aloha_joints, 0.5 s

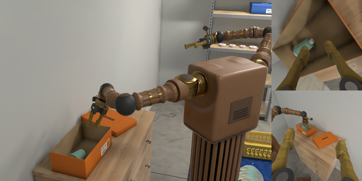R joints 147 56 41 118 23 -37 102, 415 -80 1439, 10 98 -19, 95 -15 -28, 100. L joints 96 98 74 111 62 81 33, 338 611 1108, 9 38 -92, 29 -89 -34, 38. Torso joints 600. Camera -924 1060 1882, 80 -45 -40, -49 -87 1
[1.667, 1.707, 1.300, 1.939, 1.076, 1.419, 0.582, 0.38, 2.562, 0.969, 0.723, 2.058, 0.409, -0.639, 1.783, 1.00, 0.600]

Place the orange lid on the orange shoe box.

[1.674, 1.746, 1.241, 2.112, 0.904, 1.235, 1.115, 0.38, 2.561, 0.970, 0.724, 2.058, 0.409, -0.638, 1.782, 1.00, 0.600]
